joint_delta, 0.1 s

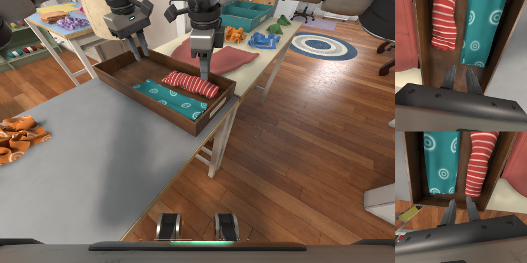R joints 107 10 -98 73 -79 91 -17, 505 -23 126, 9 -6 -99, 98 -19 10, 24. L joints 105 19 -105 44 -72 87 -106, 619 192 126, 9 -6 -99, -76 64 -11, 25. Torso joints 286. Base. Head 0 53. Camera 114 0 351, 61 0 -80, 0 -100 0

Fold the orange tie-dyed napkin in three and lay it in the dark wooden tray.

R497503506492501508420504 L519514471545523491508503 B500500500
